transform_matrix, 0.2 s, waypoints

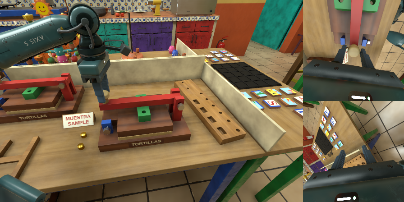R 447 -300 230, 51 -9 -85, -86 -8 -51, 52. L 411 300 164, 1 -1 -100, -94 -34 -1, 43. Base. Head 20 38. Camera 111 29 425, 74 27 -61, 34 -94 0
right matrix: 0.017 -0.860 0.511 0.447 -0.993 -0.075 -0.093 -0.300 0.119 -0.505 -0.855 0.230; gripper: 0.052
left matrix: 0.336 -0.942 0.008 0.411 -0.942 -0.336 -0.007 0.300 0.009 -0.005 -1.000 0.164; gripper: 0.043
base: 0.000 0.000 0.000
head: 0.346 0.659

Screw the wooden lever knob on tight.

right matrix: 0.017 -0.860 0.511 0.447 -0.993 -0.075 -0.093 -0.299 0.119 -0.505 -0.855 0.230
left matrix: -0.050 -0.999 0.005 0.411 -0.999 0.050 -0.010 0.300 0.009 -0.005 -1.000 0.163; gripper: 0.030
head: 0.345 0.659
